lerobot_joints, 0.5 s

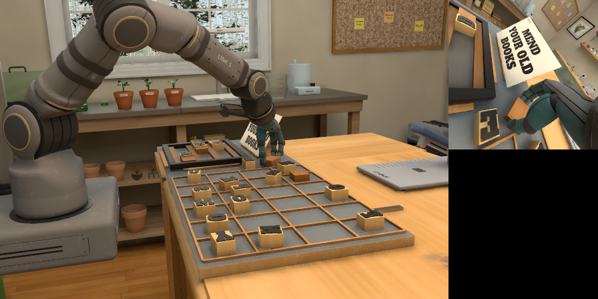R joints 38 42 58 101 -34 24 -11, 545 130 38, 0 -1 -100, 76 65 0, 40, tips 13 12 104, 18 65 106, 3 65 105. Torso joints 533. Base. Camera 224 -803 297, 21 95 -23, 97 -23 -4
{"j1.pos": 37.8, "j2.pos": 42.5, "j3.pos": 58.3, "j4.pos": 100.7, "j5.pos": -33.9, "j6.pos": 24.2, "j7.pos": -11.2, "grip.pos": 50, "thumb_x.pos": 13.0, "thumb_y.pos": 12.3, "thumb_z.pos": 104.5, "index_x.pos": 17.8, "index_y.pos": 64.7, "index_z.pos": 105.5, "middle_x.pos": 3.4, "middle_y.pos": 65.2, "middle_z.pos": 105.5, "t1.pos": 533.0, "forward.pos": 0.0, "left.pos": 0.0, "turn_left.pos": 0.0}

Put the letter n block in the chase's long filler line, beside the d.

{"j1.pos": 37.7, "j2.pos": 42.8, "j3.pos": 58.3, "j4.pos": 100.6, "j5.pos": -33.9, "j6.pos": 24.4, "j7.pos": -11.3, "grip.pos": 48, "thumb_x.pos": 12.5, "thumb_y.pos": 11.7, "thumb_z.pos": 104.4, "index_x.pos": 17.8, "index_y.pos": 64.8, "index_z.pos": 105.5, "middle_x.pos": 3.4, "middle_y.pos": 65.3, "middle_z.pos": 105.5, "t1.pos": 533.0, "forward.pos": 0.0, "left.pos": 0.0, "turn_left.pos": 0.0}
